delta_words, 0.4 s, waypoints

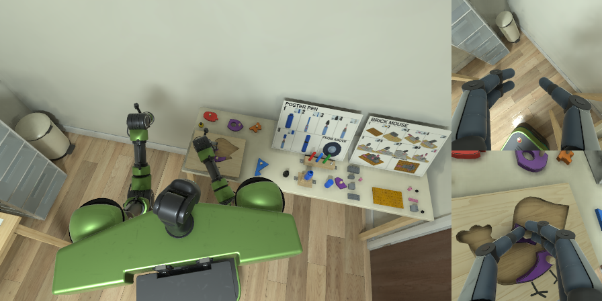R -15 1365 755, 50 78 37, 84 -35 -41, 3, tips 0 -11 145, 12 6 144, -12 12 146. L -405 1183 771, -55 77 33, 74 27 61, 39, tips 0 29 145, 12 -27 146, -12 -27 146. Base. Camera 2176, 4 88 47, 100 -4 0

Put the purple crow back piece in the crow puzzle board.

R down 1 near 2 tipaway 1 ccw 3 tipleft 1 close 3t500505498i500500500m500492497 L right 0 tipaway 0 open 1t500500500 B500500500
